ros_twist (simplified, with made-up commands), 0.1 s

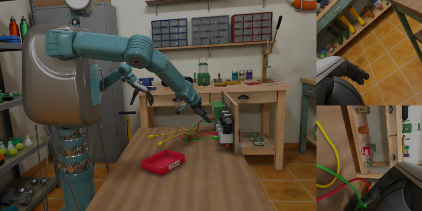R 661 -69 56, 63 -6 -77, 10 99 0, 1, tips 17 35 124, 17 58 125, 7 45 63. L 341 285 87, -11 0 -99, -99 0 11, 96, tips 15 12 123, 21 -106 124, 4 -106 125. Base. Camera 394 -1218 371, 3 98 -20, 100 -4 -6

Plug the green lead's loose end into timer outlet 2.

right_twist: {linear: {x: -0.008, y: 0.001, z: 0.008}, angular: {x: 0.00, y: 0.00, z: 0.00}}
right_gripper: {position: 0.002}
right_thumb: {thumb_x: 0.005, thumb_y: -0.010, thumb_z: 0.004}
right_index: {index_x: 0.000, index_y: 0.000, index_z: 0.000}
right_middle: {middle_x: 0.000, middle_y: 0.000, middle_z: 0.000}
left_twist: {linear: {x: 0.000, y: 0.000, z: 0.000}, angular: {x: 0.00, y: 0.00, z: 0.00}}
left_gripper: {position: 0.096}
left_thumb: {thumb_x: 0.000, thumb_y: 0.000, thumb_z: 0.000}
left_index: {index_x: 0.000, index_y: 0.000, index_z: 0.000}
left_middle: {middle_x: 0.000, middle_y: 0.000, middle_z: 0.000}
cmd_vel: {linear: {x: 0.000, y: 0.000}, angular: {z: 0.00}}
